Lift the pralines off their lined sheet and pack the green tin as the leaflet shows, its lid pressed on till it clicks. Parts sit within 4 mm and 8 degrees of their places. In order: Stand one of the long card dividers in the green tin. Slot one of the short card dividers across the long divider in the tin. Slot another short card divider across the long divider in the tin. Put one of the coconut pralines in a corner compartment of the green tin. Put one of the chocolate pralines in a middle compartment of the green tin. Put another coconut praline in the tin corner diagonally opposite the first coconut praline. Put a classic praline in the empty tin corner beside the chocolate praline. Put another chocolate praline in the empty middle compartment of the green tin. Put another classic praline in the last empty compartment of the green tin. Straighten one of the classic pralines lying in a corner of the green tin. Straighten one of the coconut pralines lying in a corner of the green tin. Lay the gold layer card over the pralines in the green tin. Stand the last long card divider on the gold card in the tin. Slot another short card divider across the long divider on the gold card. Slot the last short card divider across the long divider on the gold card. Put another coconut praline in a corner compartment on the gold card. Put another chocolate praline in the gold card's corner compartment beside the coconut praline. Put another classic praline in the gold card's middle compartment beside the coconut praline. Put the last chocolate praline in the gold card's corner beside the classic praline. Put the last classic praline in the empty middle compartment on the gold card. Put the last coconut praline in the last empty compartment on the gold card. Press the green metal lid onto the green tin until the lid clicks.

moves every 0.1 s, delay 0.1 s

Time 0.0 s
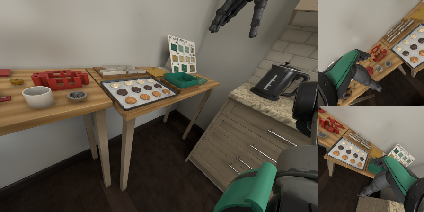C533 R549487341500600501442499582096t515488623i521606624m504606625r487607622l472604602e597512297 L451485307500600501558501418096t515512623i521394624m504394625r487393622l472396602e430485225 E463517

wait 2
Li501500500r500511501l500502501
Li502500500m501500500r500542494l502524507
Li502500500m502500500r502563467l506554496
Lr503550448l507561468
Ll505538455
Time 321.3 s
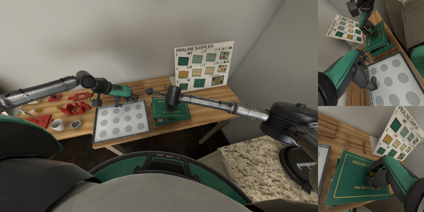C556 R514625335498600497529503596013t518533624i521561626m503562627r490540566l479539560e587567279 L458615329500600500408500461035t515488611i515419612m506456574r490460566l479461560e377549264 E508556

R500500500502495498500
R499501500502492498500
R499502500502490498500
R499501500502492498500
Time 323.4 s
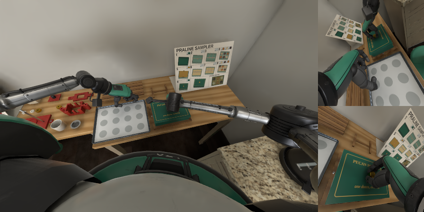C556 R514631334503600500513500599013t517535623i521562626m503564627r490540566l479539560e588568278 L458615329500600500408500461035t515488611i515419612m506456574r490460566l479461560e377549263 E508556

R501502500502500499500i500489496
R502502501
R502503501
hold
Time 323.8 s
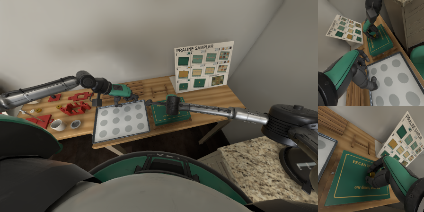C556 R514631335504600504513495599012t517533624i521559625m503563626r490540566l479539560e588568278 L458614329500600500408500461035t515488611i515419612m506456574r490460566l479461560e377549264 E508556

R501502500500500499500i499501500
Ri498502501
hold
hold
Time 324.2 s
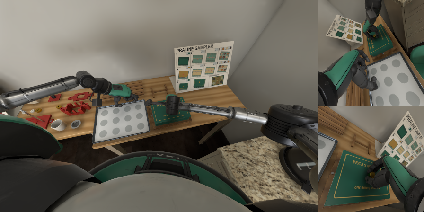C556 R514632335505600504513495599013t517533624i520561626m503563627r490540566l479539560e588568279 L458614329500600501408500461035t515488611i515419612m506456574r490460566l479461560e377549264 E508556

R502505500i500499499
R502507500i500498499
R502509500i501499499
R502511500i502497499
R502512500i502496499
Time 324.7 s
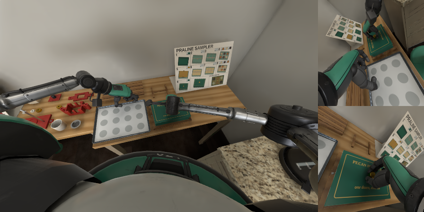C556 R514632336505600505513495599013t517533624i521561625m502563626r490540566l479539560e588569279 L458614330500600501408500461035t515488611i515419612m506456574r490460566l479461560e377549264 E508556

R502513500i501495499 L500500502
Ri499496500
R502514500i497497500
hold
R503513500i498502500
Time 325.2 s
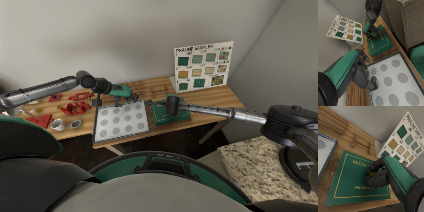C555 R513632336504600505513495599012t516533623i521558626m502563626r490540566l479539560e587569279 L458614330500600501408500461035t515488611i515419612m506456574r490460566l479461560e377549265 E508556

R503508500i499504499
R503502500i499507500
R503501500i500505499
R502501500i501501500
